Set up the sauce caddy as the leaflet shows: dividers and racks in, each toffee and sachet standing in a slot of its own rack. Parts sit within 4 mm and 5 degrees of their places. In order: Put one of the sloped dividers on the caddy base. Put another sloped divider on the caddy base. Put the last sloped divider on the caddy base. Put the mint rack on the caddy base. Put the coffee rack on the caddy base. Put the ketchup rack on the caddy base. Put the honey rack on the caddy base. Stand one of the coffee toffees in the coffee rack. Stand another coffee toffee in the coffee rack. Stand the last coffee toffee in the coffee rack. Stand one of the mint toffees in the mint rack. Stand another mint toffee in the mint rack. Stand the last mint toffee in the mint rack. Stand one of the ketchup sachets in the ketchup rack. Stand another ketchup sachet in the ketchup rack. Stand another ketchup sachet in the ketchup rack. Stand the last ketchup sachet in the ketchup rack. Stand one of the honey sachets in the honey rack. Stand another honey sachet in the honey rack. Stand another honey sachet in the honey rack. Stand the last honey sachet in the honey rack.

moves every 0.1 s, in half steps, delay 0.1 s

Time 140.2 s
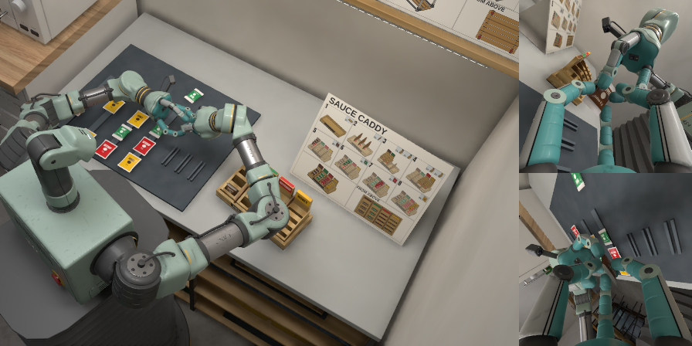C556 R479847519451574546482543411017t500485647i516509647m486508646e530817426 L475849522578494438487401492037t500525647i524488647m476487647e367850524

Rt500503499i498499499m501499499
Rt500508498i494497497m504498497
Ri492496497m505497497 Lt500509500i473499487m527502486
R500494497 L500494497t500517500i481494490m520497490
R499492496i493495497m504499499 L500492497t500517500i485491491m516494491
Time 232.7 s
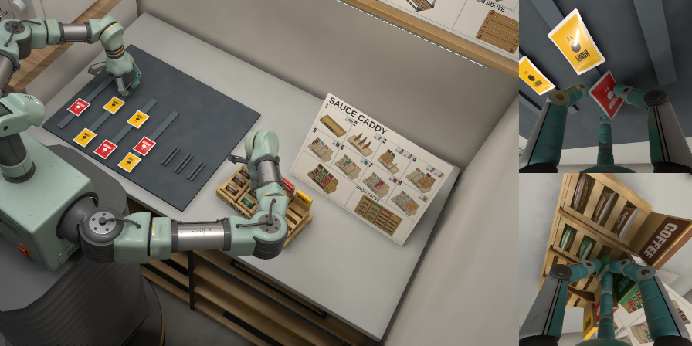C556 R534868485512598514568482571011t500484647i510508645m491508645e527802407 L421882583515598491417518553020t500518646i516491647m485491647e353805555

Ri497497498 Lt500488494i483510490m517510490
Lt500487493i483510489m517510489
Lt500487494i486509491m515509491
Li487508493
Lt500487494i487508492m514508491
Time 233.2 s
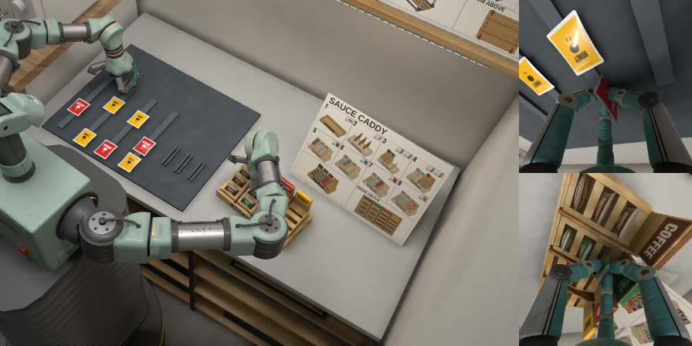C556 R534868485512598514568482571011t500484647i510508645m491508645e527802407 L421882584515598491417517553001t500512645i506496643m494496643e353805555

Lt500486493i486508491m515509490
Lt500485492i485509489m516509489
Lt500484491i484510488m517510487
Li483510487
Rt500504498i498497499m501497499 Lt500483491i482510487m518511486
R497496500502498496500t500501500i499499500m500499500 Lt500482490i481511486m519511485
R496496498504496495500t500499500i501500500m499500500 Lt500482489i481511485m520512484
R496496498507494492500t500498500i502501500m498501500 Lt500481488i480512484m521512483
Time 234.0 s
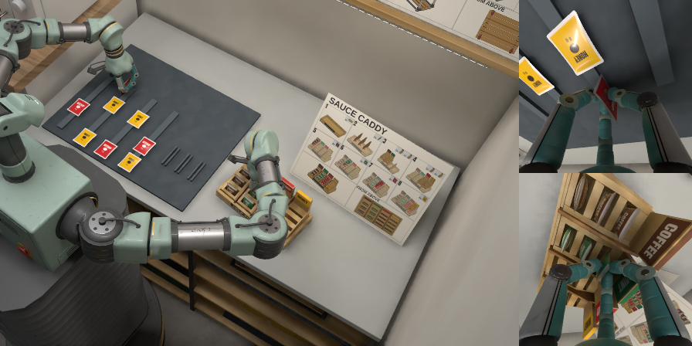C556 R534868485513598514567481572012t500483647i510508646m491508645e528802406 L421882584515598491417517553000t500511645i505496643m495496643e353805555

R496498498507494492500t500501500i503499501m500498502 Li479512483
Rt500505498i499497499m500497500
R498500497503500498500t500507497i495495498m503496498 Lm521513483
R500502497502502499500
R500502497502504499500t500506498m503496498
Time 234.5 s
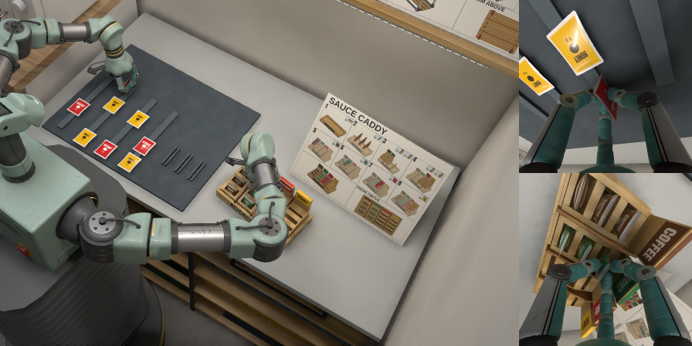C556 R534868485516597517565476573012t500483647i510507646m490507645e528802405 L421882584515599491417517553000t500511645i505496643m495496643e353805555

R499502498500508500500
R499500498500512500500i497496498
R499500498500516500500 L500496497
R499498498502516499500t500505498i498497498m502497498
R498494497506512495500t500502499i499499499m501499499
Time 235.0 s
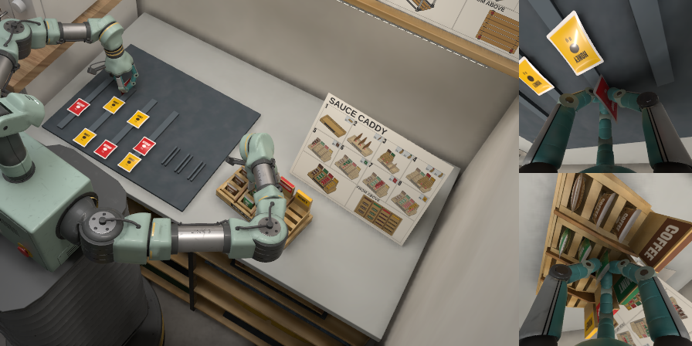C556 R534869485517597516569476568011t500483647i509507645m491507645e528803405 L421882584515599491417517553000t500511645i505496643m495496643e353805555

R496488495508508491500t500499500i501501500m499500500
R496488495509504493500t500498500i502501500m498501500
Rt500497500i503502500m496501500
R499496498503500498500m497501500
R499498498
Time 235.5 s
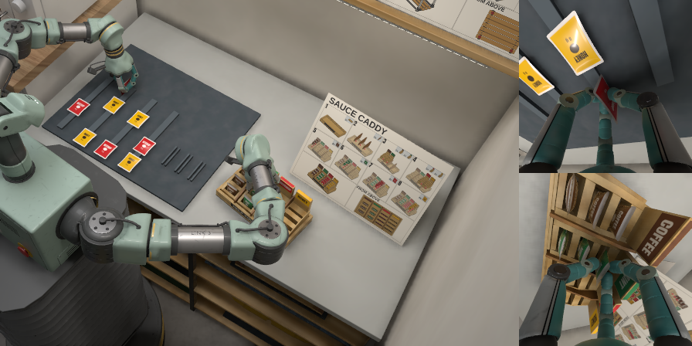C556 R534867485522596520571471564016t500480647i511509645m488509645e528803403 L421882584515599491417517553000t500511645i505496643m495496643e353805555

Rt500501500i504501501m497501501
Rm497501501
Ri504500501m497500501
hold
R499496498500498500500
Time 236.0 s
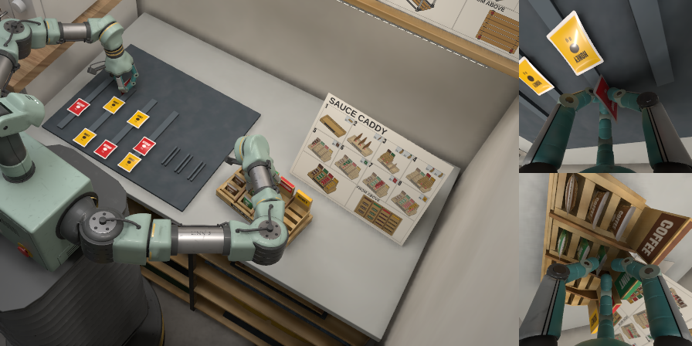C556 R534868485522595520571470564021t500481647i516509646m485509646e528803403 L421882584515599491417517553000t500511645i505496643m495496643e353805555

R500498500498494501500m499500500
R500498500495488504500
R503498500494482505500
R503498500493480508500t500505499i497498500m503498500
R500500500t500506499i496498500m504498500
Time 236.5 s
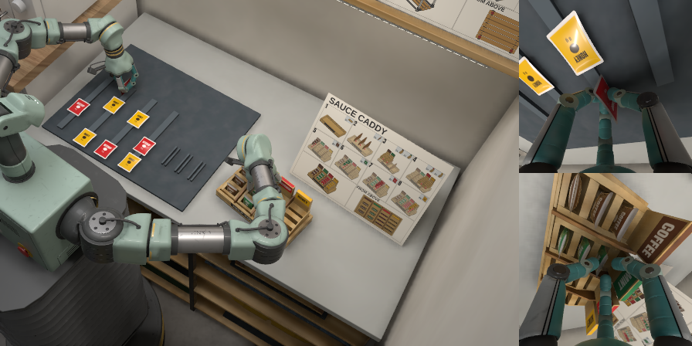C556 R534868485518596519566474570021t500481647i516509646m484509646e528802404 L421882584515599491417517553000t500511645i505496643m495496643e353805555

R499502498497494502500t500506500m504498500
R499502498498500501500t500504500i496498500m504498500
R499502498t500501499i498499499m502498499
R499502498500508500500t500503498i494496497m506496497
R499502498500512500500
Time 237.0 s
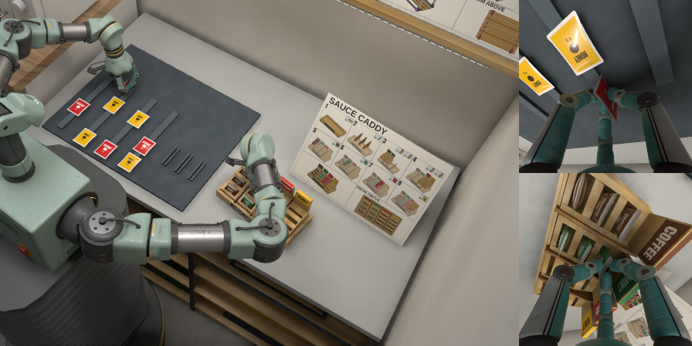C556 R534868485517597518566476571010t500487646i511507646m489507646e528802404 L421882584515599491417517553000t500511645i505496643m495496643e353805555

R499500498500516500500t500504499
R499498498500516500500t500503499i498498499m502498499
R499494496505512496500t500501500i500499500m500499500
R499490496509508493500t500499500i502501500m498500500
R498490494511504491500t500497500i503502500m497501500
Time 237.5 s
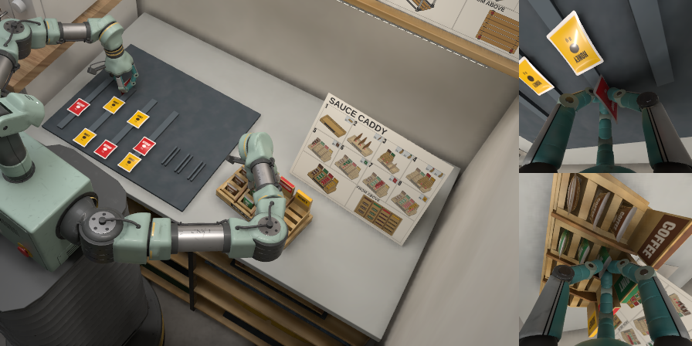C556 R534868485519597518571474565009t500487646i510506645m490507646e528803404 L421882584515598491417517553000t500511645i505496643m495496643e353805555

R498492497t500496499i504502500m496501500
Ri504502500m496502500
Rt500497500i504502501m496502501
Rt500498501m497501501
Ri503501501m497501501
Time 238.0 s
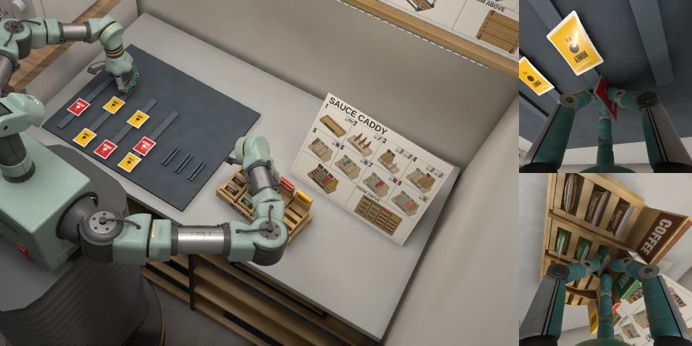C556 R534867485522595521571470563019t500482646i515509646m485509646e528803403 L421882584515599491417517553000t500511645i505496643m495496643e353805555

Rt500499501
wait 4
R499474498 L500486497
R497448500t500501500m501499500 L501472494499502498500
R484428505502500509500i500500501 L506452488498508497500
R465420514505498519500 L516436475497518492500
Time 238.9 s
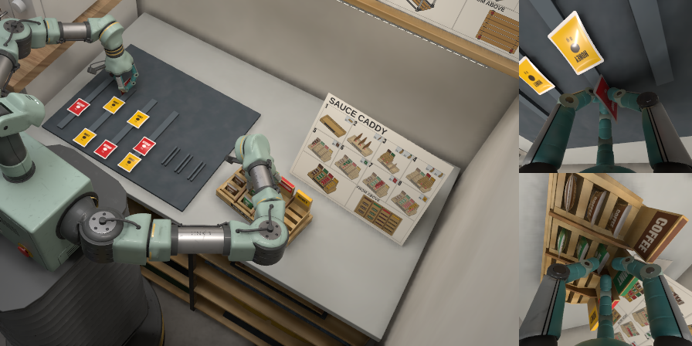C556 R534864485522595521571470563022t500481647i517510646m484510647e528800403 L421881583515598490417518553000t500511645i505496643m495497643e352803555

R430426531509498538500 L538434448493540488500
R398434548514498555500 L562436417488564479500
R374440562515496569500 L584444390487584470500
R361442569517496578500 L596448375486596463500
R355442571517496581500 L601450369489600456500
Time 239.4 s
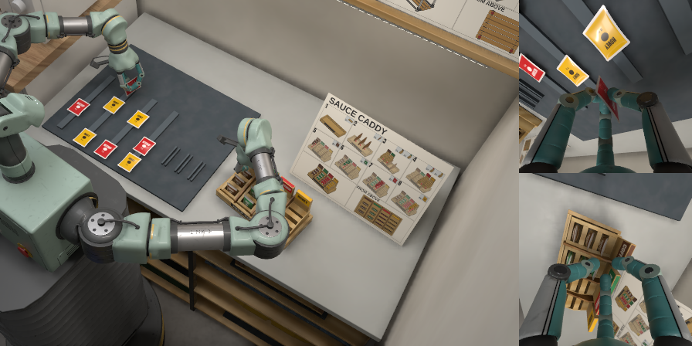C556 R518851493493596528577487563021t500482647i517510647m484509647e528799407 L431869570521595478443530576000t500511645i505497643m495497643e355800555

R354442573516496583500 L603448365489600450500
R360446568514496580500 L602448363490598445500
R373452561511494573500e479566562 L602450363492596441500
R406464545509496554500e482554549 L602450363495592435500
R438476528504498535500 L602452363497588431500
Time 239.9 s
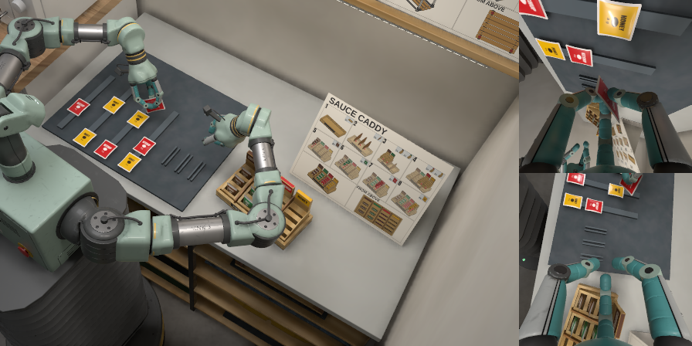C556 R490840508446576536573521565021t500482647i517510647m485509646e525809418 L451859543529584455513543589000t500511645i505497643m495497643e366804554

L598452369498582428500
L588456379497572431500
R493496501 L567464407498554446500
L543476439499534463500
L523486467500518480500
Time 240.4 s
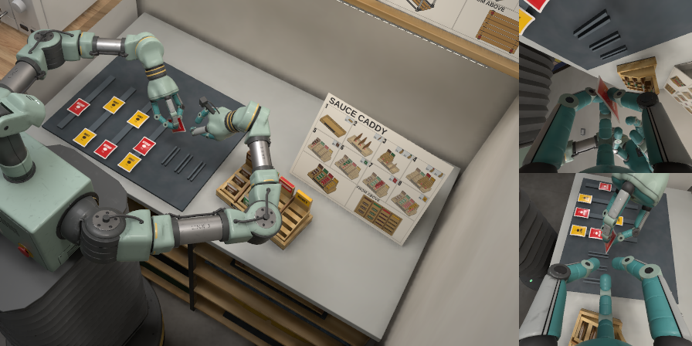C556 R485838510438569537570528566021t500482647i517510647m485509646e524811419 L469851519535569437569526567000t500511645i505497643m495497643e378810550

L507494487500508490500
L501496494
hold
hold
R493506498500498500500
R487518500499498498500
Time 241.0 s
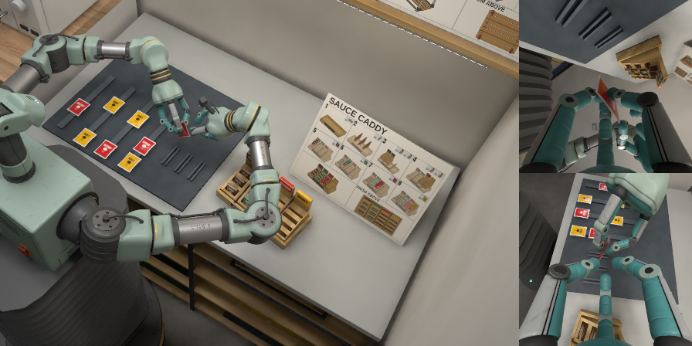C556 R484838510438569537570528566021t500482647i517510647m485509646e524811420 L471850517536567435574522563000t500511645i505497643m495497643e379811549

R477532503
R468542507498498497500
R465542510
R469536512t500504500i495497500m503498500
R476524508t500505500m504498500
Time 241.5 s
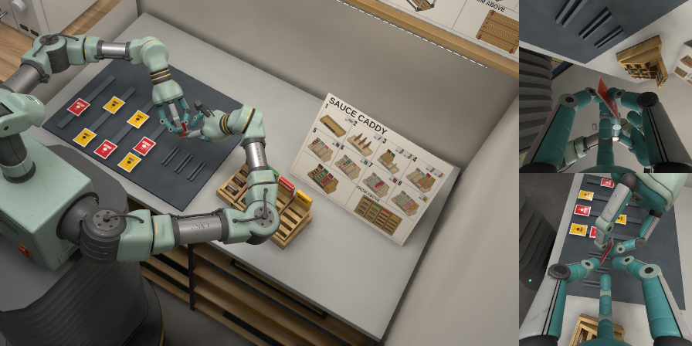C556 R480845512438570535569528567021t500482647i517510647m485509647e523815422 L471850517536567435574522563000t500511645i505497643m495497643e379811549

Rt500505500i495497499m504498500
Rt500505500i494497499m504497500
Rt500505500i495497500m504497500
Rt500500499m504497500
Rt500499500i495497500m505497500
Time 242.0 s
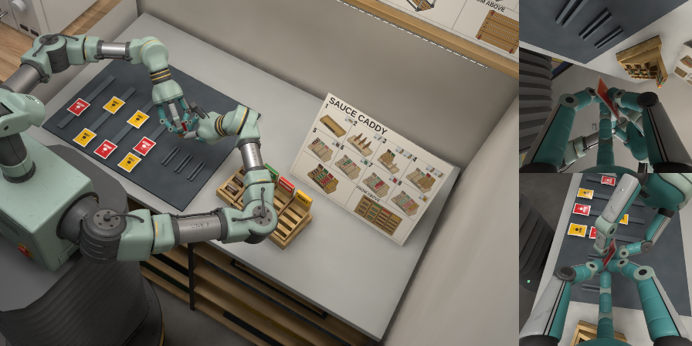C556 R478848513438571535569527567006t500489647i509505647m490505647e523816423 L471850517536567435574522563000t500511645i505497643m495497643e379811549

Ri500500499m505497499
Rt500501500i498499499m502499499
Rt500506497i493496496m506497496
Rt500511494i487492492m511494492
Rt500513493i484491490m514492490
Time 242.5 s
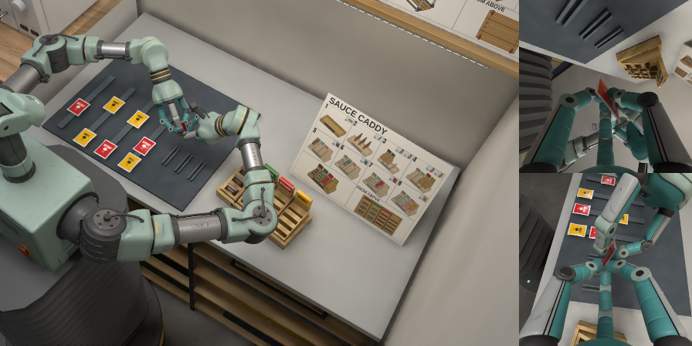C556 R478848513438571535569527567003t500488647i507504647m493504647e523816423 L471850517536567435574522563000t500511645i505497643m495497643e379811549

Lt500485492i484509489m517510488
R497496500 L496494498t500495498i494503497m506503497
R497492500 L496492498t500501500i501500500m499500500
R497490500 L497490500t500502500i502499500m498499500
R496490498 L497488500t500501499
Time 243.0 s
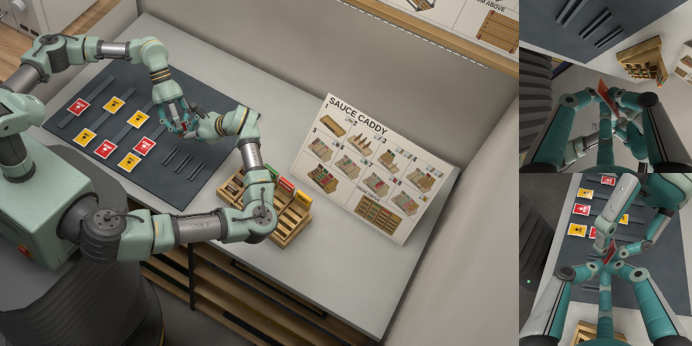C556 R478847513438571535569527567000t500489646i505503646m494503646e523816423 L471850517536567435574522563003t500513646i506496644m493496644e379811549

R498492497 L492486506
R499494496 L487480515
R504494492 L474468535
R510492487499502498500 L464456551
R522492476491510502500 L454446561502500499500
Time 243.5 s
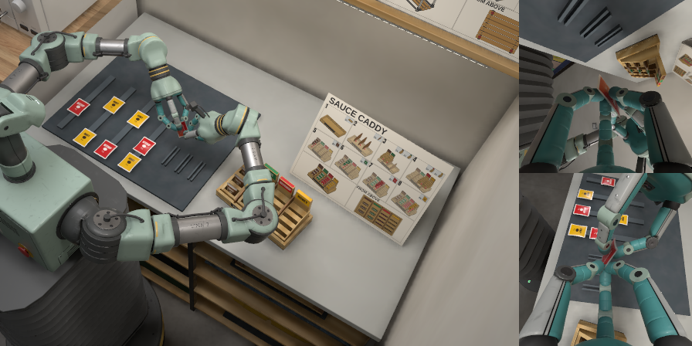C556 R478846512438571535569528567000t500489646i505503646m494503646e523816422 L469846520536567435574522563006t500514645i508495644m492495644e376808551

R533492464480524503500 L448446560506504498500t500505501i506497501m494496501
R546494449465546507500 L435468543521516494500t500514501i515492502m485491502
R561496435449568509500 L417498524538532491500t500523502i523487503m477487503
R570498423439586512500 L396536500557552486500t500519501i521488502m480488502
R576500418434596513500 L379562485569566485500m486492501
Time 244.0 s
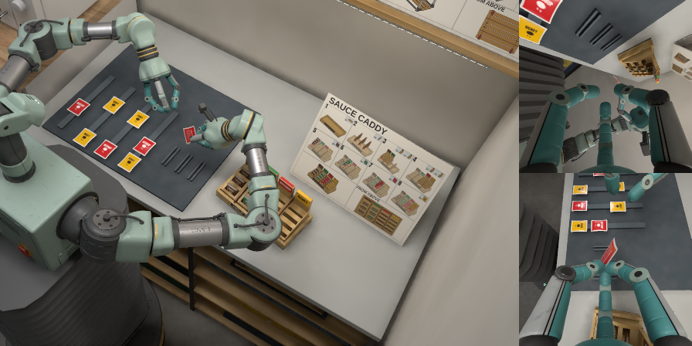C556 R487846504445575535582541541000t500489646i505503646m494503646e526812411 L457841530533573440580512558041t500531647i523486646m476486646e366801554

R578500414435604515500 L370578476574578488500
R581500415438608515500 L365584473575586492500t500502500
R582500414441612515500 L366586470572590498500
R582500414447614516500 L366586470568594503500
R582500414451616515500 L368588470563596512500
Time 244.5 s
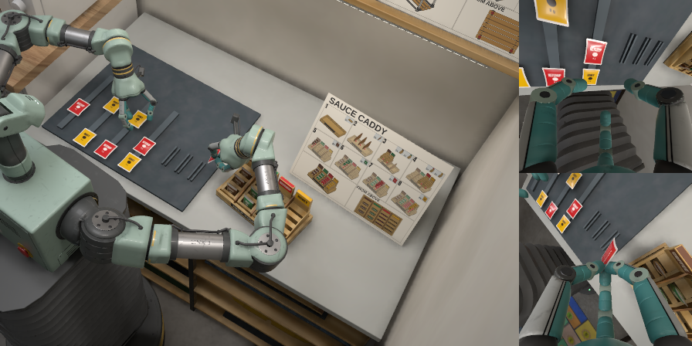C556 R503847487461585535577551461000t500489646i505503646m494503646e527806395 L432857527515594469599487508061t500539647i533481646m466481647e353796555

R582498416455618514500 L371586471558594516500e497470500
R584498425460620513500 L389572474547582519500
R589498439464622513500 L411556480535564519500
R596500464470622513500 L443534488521542514500
R602500484474624512500
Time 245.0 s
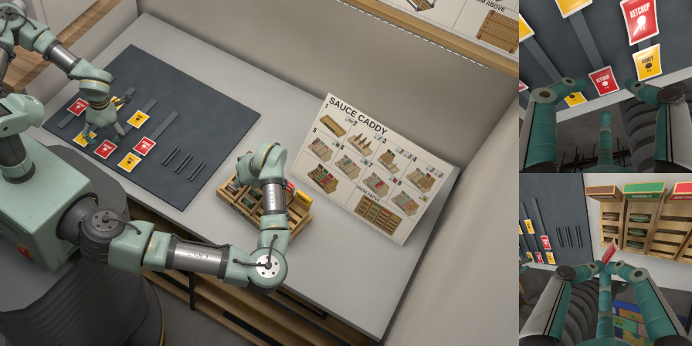C556 R520847472480592533516537408000t500489646i505503646m494503646e526803383 L410872523496600500588503452062t500539647i533481646m466480647e353791555

R605500502479622512500
R601500510483616511500
R585510512489596509500
R563524509494572505500
R538540506497544502500
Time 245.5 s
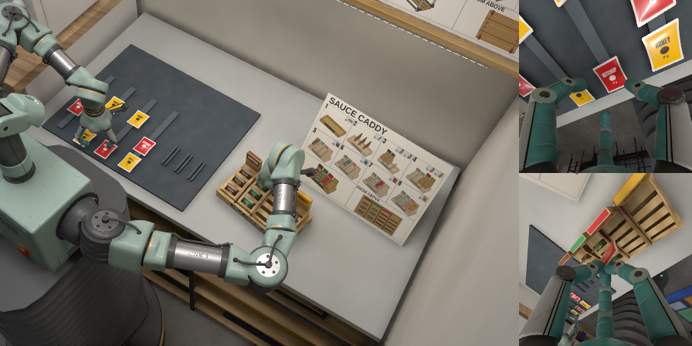C556 R540849472497595530445524420000t500489646i505503646m494503646e527804387 L407874523494600503584507446062t500539647i533481646m466480647e354791555

R517548502
R506540501499510498500
R500524500
R497510500
hold
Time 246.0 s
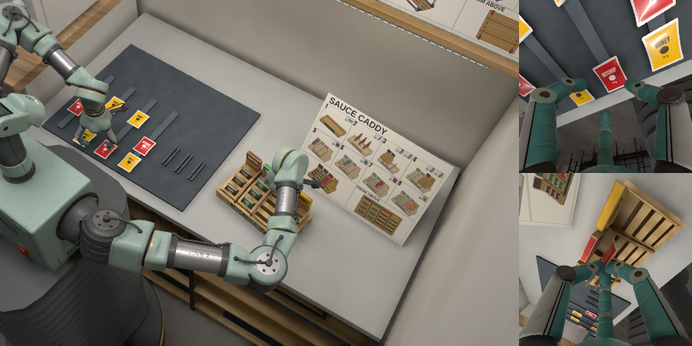C556 R544856473501596529434523428000t500489646i505503646m494503646e526807387 L407874523494600503584507447062t500539647i533481646m466480647e354791555

hold
hold
R494498499498500501500 L494508499
R491498502497500500500 L493520501502500499500
R487502503494500499500 L488538501
R487508503494498499500 L488548501
